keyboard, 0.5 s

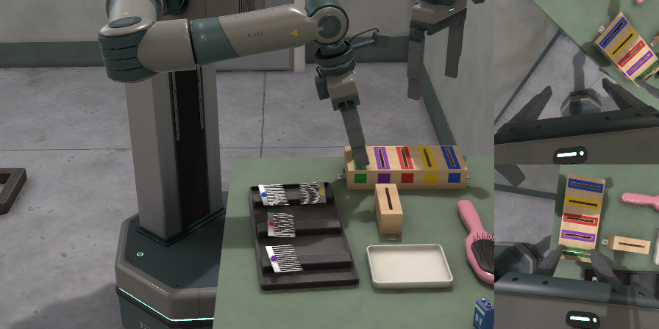R 186 700 1328, 26 97 -1, -4 0 -100, 69. L 349 638 1489, 0 100 0, -67 0 -74, 128. Camera 759, -1 48 88, 100 3 0

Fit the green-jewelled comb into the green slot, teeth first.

R> f2 z15
